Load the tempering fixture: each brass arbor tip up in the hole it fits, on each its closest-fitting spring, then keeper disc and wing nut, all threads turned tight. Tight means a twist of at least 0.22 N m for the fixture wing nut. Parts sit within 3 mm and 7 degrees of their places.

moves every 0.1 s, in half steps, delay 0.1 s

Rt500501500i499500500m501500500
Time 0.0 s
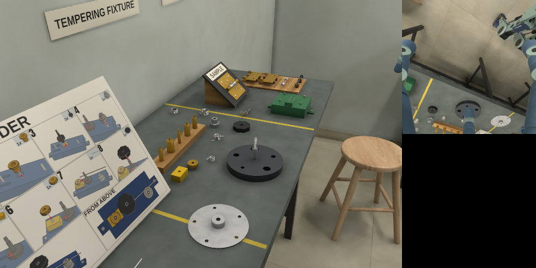C528 R635565441499600500456500410142t500418647i571541647m429541647e624469361

R488502493500498500500t500512500i490494500m510494500
R467504484500494500500
R439506470500490500500t500511499i491495499m509495499
R411506461500486500500t500507499i491495499m509495499
R394508451500484500500t500506500i490495500m510495500
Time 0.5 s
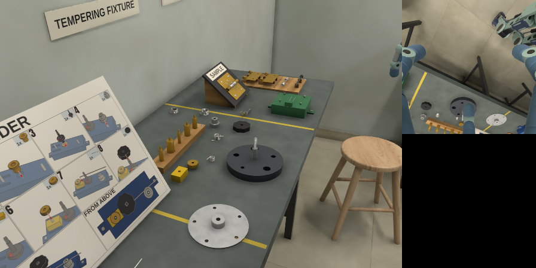C528 R625566436500600500461500408122t500431647i560535647m440535647e622469357

R387510446500482500500t500505500i490494500m510494500
R387512446500482500500t500506500i489494500m511494500
R385512447499482502500t500507500i490494500m510494500
R385510447499482502500t500508500i490494500m510494500
R383510445499480502500t500508500i490494500m510494500
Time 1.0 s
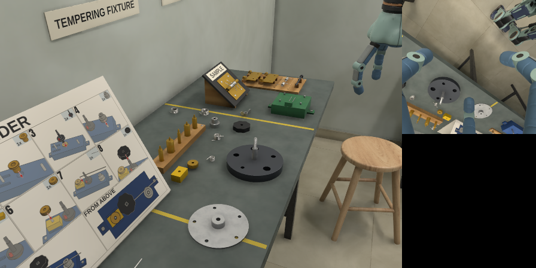C528 R595569422500600500476501403093t500441646i545526647m455526647e618467348

R381510446500480502500t500508500i490494500m510494500
R383510447500482502500t500509500i490494500m510494500
R385512447499482502500t500509500i490494500m510494500
R383512445499482502500t500512500i490494500m510494500
R383512447498482500500t500512500i489494500m511494500
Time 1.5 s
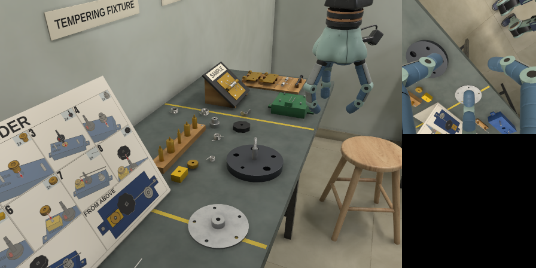C528 R564572407501600501494501400062t500454647i531518647m469518647e614468347

R390510450498482500500t500512500i489494500m511494500
R411508459499486502500t500512500i495497500m505497500
R437506471499490502500t500512500i495497500m505497500
R465504484t500512500
R486502495t500503498i492495497m508495497
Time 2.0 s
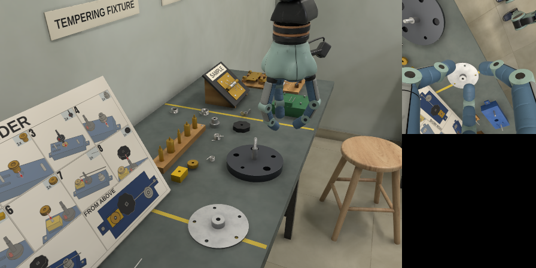C528 R540574396501600500507500400031t500474647i519511647m481511647e603471351

Rt500512494i481489490m519489490
Rt500504499i495497498m505497498
R500500500t500511497i490494495m510494495
Rt500497503i511506505m489506505 B501499500
Rt500496503 B503496500
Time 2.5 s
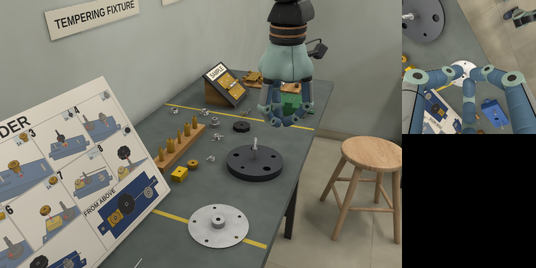C528 R540574396500600500507500400006t500484643i507504642m492504642e603472351

B507491500
Ri505503502m495503502 B510486500
B513482500
B516478500
B519475500
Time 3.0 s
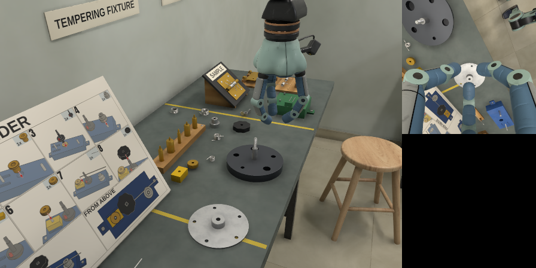C528 R538574404500600500507500400026t500479647i518510646m482510646e602472358

B522472500
B524469499
B526466499
B527464500
B528463500
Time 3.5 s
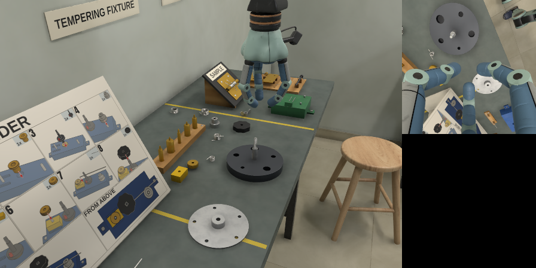C528 R534574424500600500507500400026t500479647i518510646m482510646e598472377

B528462500
B528462500
B529462500
B529463500
B527464500
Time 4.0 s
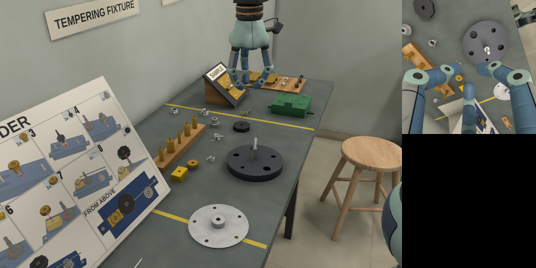C528 R529574452500600500507500400026t500479647i518510646m482510646e592472407

B526465499
B524468499
B522471500
B520474500
B517478500
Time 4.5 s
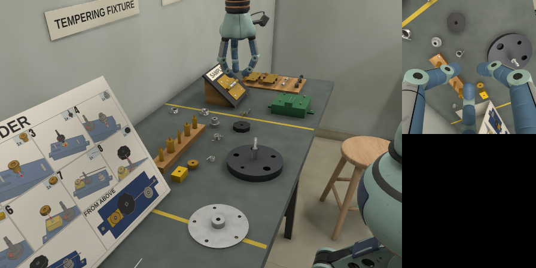C528 R525574471500600500507500400026t500479647i518510646m482510646e589472425

B514482500
B511485500
B508489500
B504494500
hold
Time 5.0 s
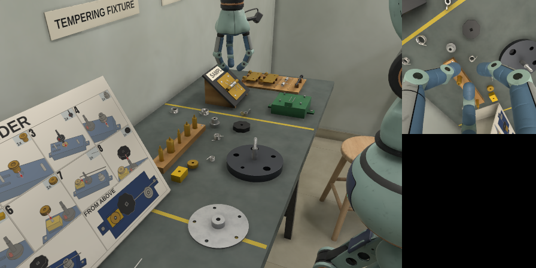C528 R523574482500600500506500400026t500479647i518510646m482510646e586472436

hold
hold
hold
hold
hold
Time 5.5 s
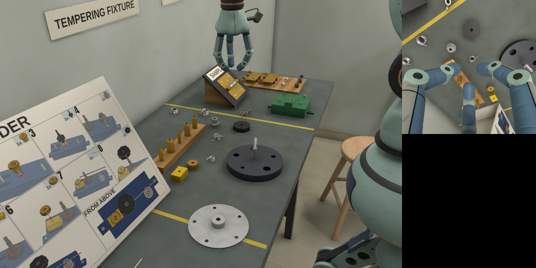C528 R523574481500600500506500400026t500479647i518510646m482510646e586472437

hold
R485510491
R466520482
R445532471
R430544460
R417552451
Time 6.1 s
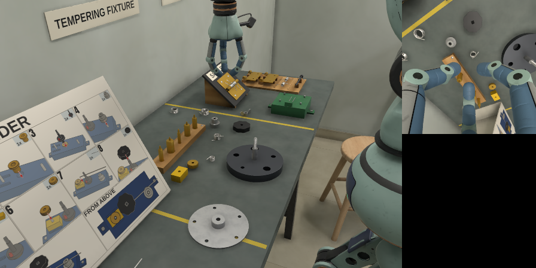C528 R517578478501600500506500400026t500479647i518510646m482510646e582474438

R412554448
R413554450500498502500
R415558452
R423560456
R435562463
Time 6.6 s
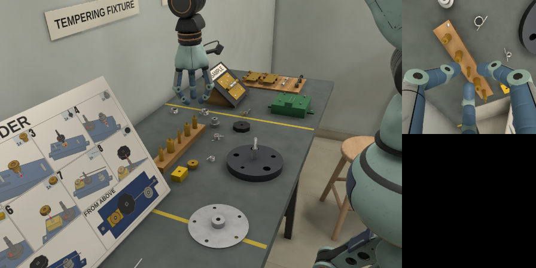C528 R494592465501600500507500400026t500479647i518510646m482510646e563484439

R459552477
R481538488
R495520495
hold
R500502500
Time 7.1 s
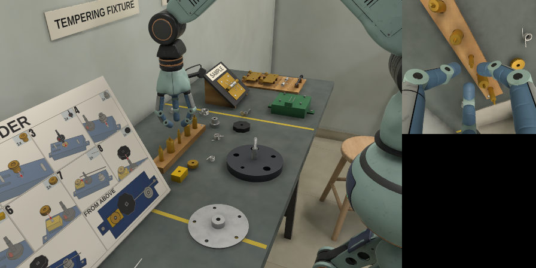C528 R484604459501600500507500400026t500479647i518510646m482510646e553492439

hold
R500504500
R504516499
R507532496t500506500i496498500m504498500
R505540497
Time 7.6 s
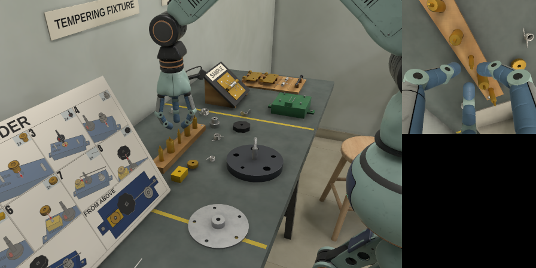C528 R485607458500600500507500400026t500479647i518510646m482510646e552494439

R502536500t500506500i496498500m504498500
R500522500t500506500i496498500m504498500
R500506500t500506500i496498500m504498500
Rt500506500i496498500m504498500
Rt500506500i496497500m504497500
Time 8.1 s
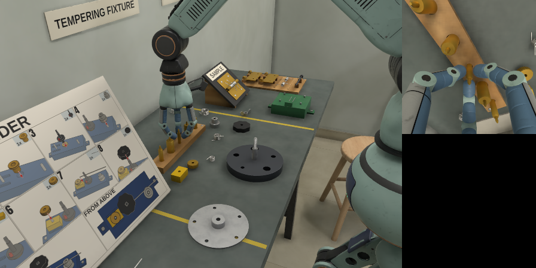C528 R485613458500600500507500400012t500488647i513508647m487508647e550496440

Rt500506500i496497500m504497500
Rt500501499i499499499m501499499
Rt500504497i495497497m505497497
R500488500t500506496i492496495m508496495
R500464500i493496496
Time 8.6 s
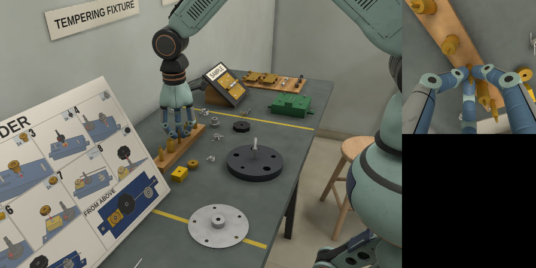C528 R485613458500600500507500400006t500492647i510506647m489506647e550496440

R515444488500504500500t500505497m507496496
R541434467500510500500
R569446445500516500500
R589468428500520500500
R601490418500522498500
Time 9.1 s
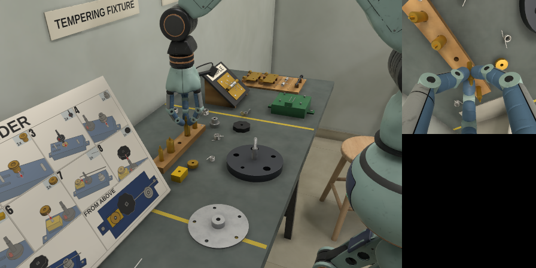C528 R493600452500600500500500400005t500492646i510506646m490506646e561485435

R604498415500524498500
R599508419498524499500
R594524424498522499500
R573538440500516498500
R541544467500510498500
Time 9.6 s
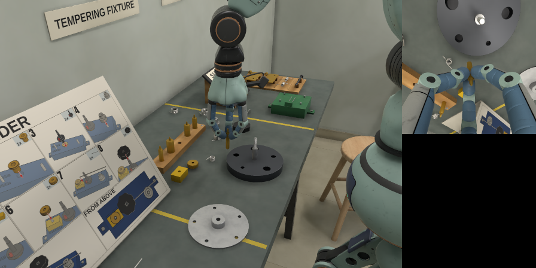C528 R520601430500600500479500402005t500492646i510506646m490506646e578473427

R515534488
R505518497
hold
hold
hold
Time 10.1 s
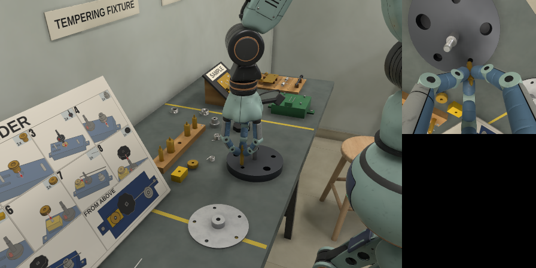C528 R526608426501600500475500403005t500492646i510506646m490506646e575474425

R500504498
R501508498
R501510498
R502512500
R500516500
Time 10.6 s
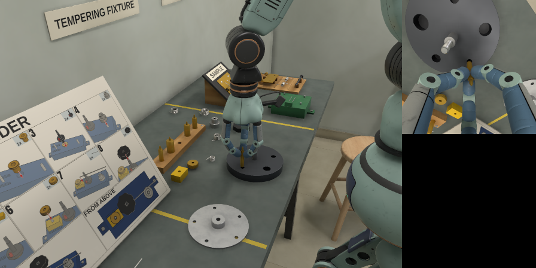C528 R526609425501600500475500403005t500492646i510506646m490506646e574475425

R500518500
R500518500
R500516500
hold
hold
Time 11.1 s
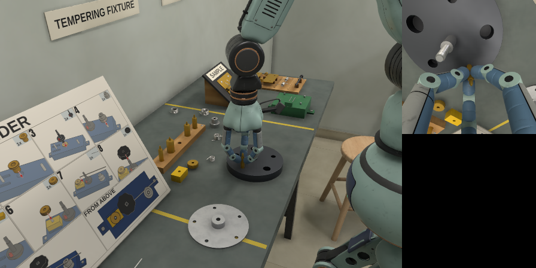C528 R526614425501600500475500403005t500492646i510505646m490505646e571477426

hold
R500502500t500504499i494498498m505498498
Rt500501499i498499499m502499499
Rt500499500i501501500m499501500
Rt500497500i503502500m497502500
Rt500495500i504503500m496503500
Rt500491500i506504500m494504500
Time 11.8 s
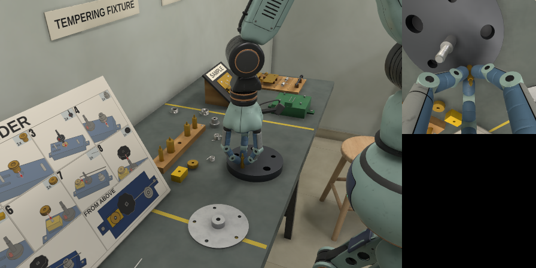C528 R526614425501600500475500403008t500490647i511506646m489506646e570477426

Rt500493500i503502500m497502500
hold
R500496500
R500480500
R498460500t500497500i503502500m497501500
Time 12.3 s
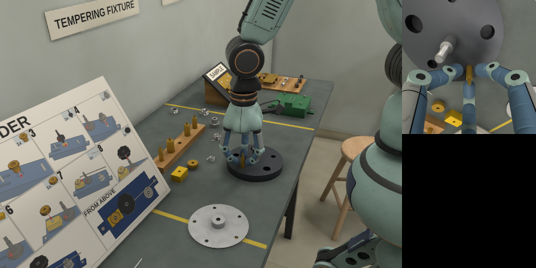C528 R526613425501600500475500403020t500482647i516509646m485509646e572476426

R488442503500498500500
R473432507500494500500
R439444513500488500500
R408466520500484500500
R389486524500482500500
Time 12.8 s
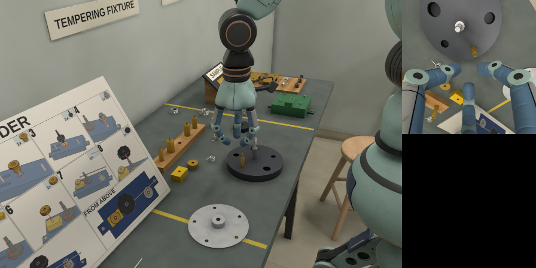C528 R519599427500600500480500402026t500479647i518511646m482510646e578473425

R385500525500480500500
R387506527500480500500
R387508527500480502500
R395516525500480502500
R408524520500482502500
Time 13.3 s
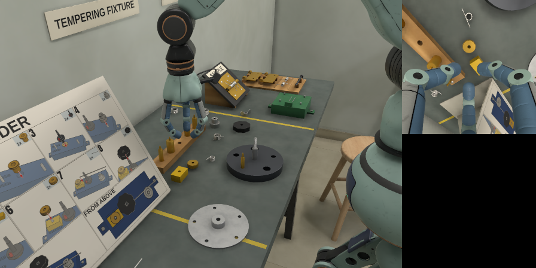C528 R489598434501600500498500400026t500479647i519511646m482510646e559485428

R439530513500490502500
R469530506500496502500
R488520503
hold
hold
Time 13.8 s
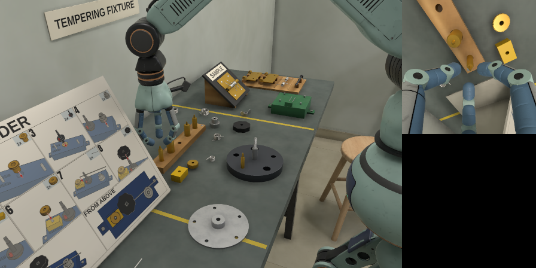C528 R474605437501600500507500400026t500479647i519511646m482510646e547496430

hold
R501518498
R501536496t500505500i496498500m504498500
R499542496
R500536498t500505500
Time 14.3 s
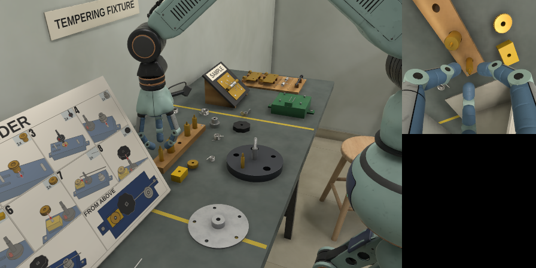C528 R475610436500600500507500400023t500481647i517510646m483509646e545498430

R500520500t500505500i496498500m504498500
Rt500505500i496498500m504498500
R500500500t500505500i496498500
Rt500505500i496497500m504498500
Rt500505500i496497500m504498500
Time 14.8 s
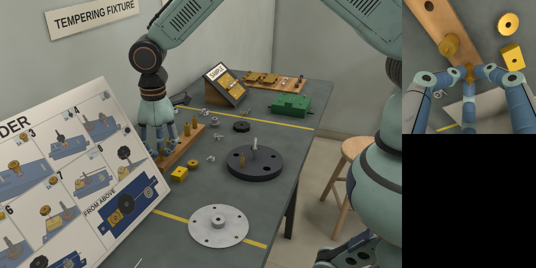C528 R475614436500600500507500400010t500489647i512507647m488507646e544499430

Rt500502499i497498499m503498499
R500496500t500505497i493496496m507496496
R500480500t500506495i491495494m508495494
R504456499t500506496i492496495m508496495
R521430501500498500500
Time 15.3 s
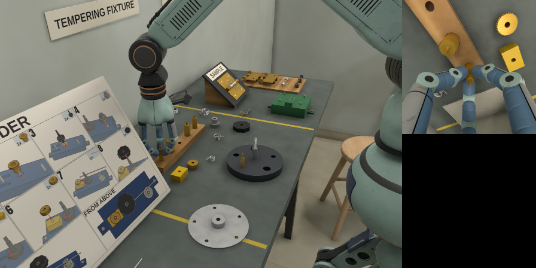C528 R474612436500600500507500400008t500490647i511506647m489506646e545499430

R544416501i493496496
R576428499500496500500m507496496
R601450499
R616468501500496498500
R622478502500494498500
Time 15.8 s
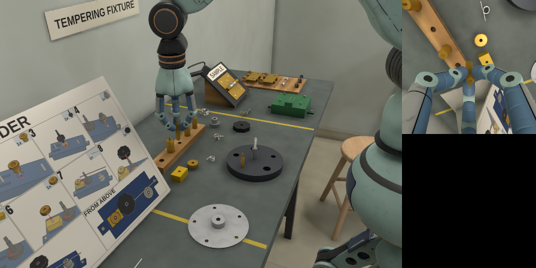C528 R490594436499600500509500400008t500490646i511506646m489506646e562483429

R624484501500494498500
R622486500500494498500
R624486499
R624490499500496498500
R615508499500494498500
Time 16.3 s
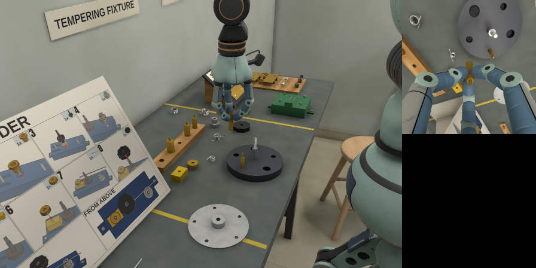C528 R523589436499600500514500401008t500490646i511506646m489506646e588469427

R605532500
R572564500500496498500
R543586499
R518578499
R504550501
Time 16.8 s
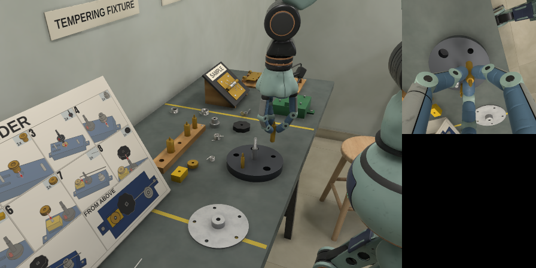C528 R546602436499600500518500402008t500490646i511506646m489506646e595468426

R502526500
hold
hold
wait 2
R500502502
R500504502
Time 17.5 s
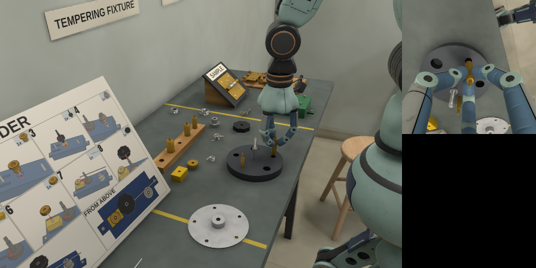C528 R547609436500600500518500402008t500490646i511506646m489506646e588470428

R500508502
R500510500
R500514500
R500516500
R500516500
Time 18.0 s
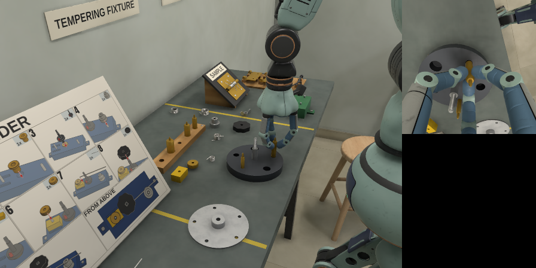C528 R547611437500600500518500402008t500490646i511506646m489506646e585471429

R500514500
R500510500
hold
hold
hold
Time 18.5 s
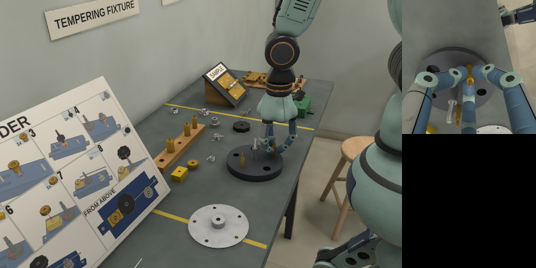C528 R547614437500600500518500402008t500490646i511506646m489506646e582472430

Rt500502499i496498498m504498498
Rt500500501i499500500m501500500
Rt500498500i502501500m498501500
Rt500496500i504502500m496502500
Rt500493499i506503499m494503499
Rt500493500i505503500m495503500
Ri503502500m498502500
Rm499501501
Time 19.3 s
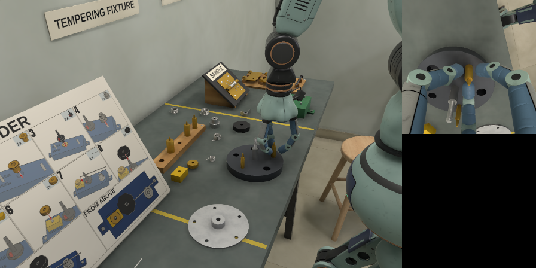C528 R547614437500600500518500402022t500481646i517510646m483509646e582472430

R500488500
R500470500
R495450505t500497500i503501500m498502500
R485432512
R462434530500502498500
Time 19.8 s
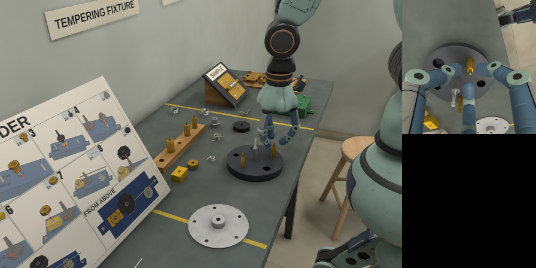C528 R546606437499600500518500402025t500479646i518510646m482510647e588470428

R437454553500504498500
R415478571502506500500m499500500
R408496575502506500500
R408502575500504500500
R408504577500506500500
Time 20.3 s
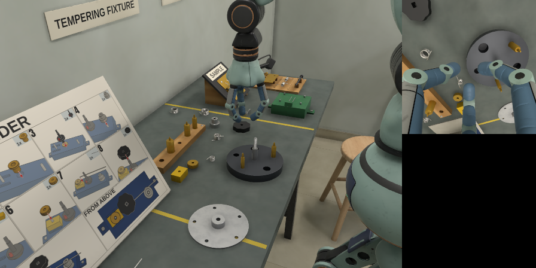C528 R527598453501600500514500401029t500478646i520511646m481511646e585471431

R410506577502506501500
R406506578502506501500
R411510572
R417518569500504502500
R437526551500504502500
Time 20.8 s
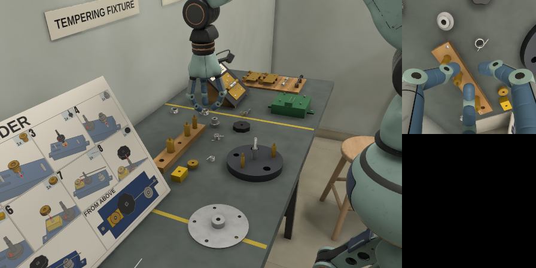C528 R500600475501600499509499400029t500478646i520511646m480511647e563486445

R462532530
R483526513
R495514505
R500504500
hold
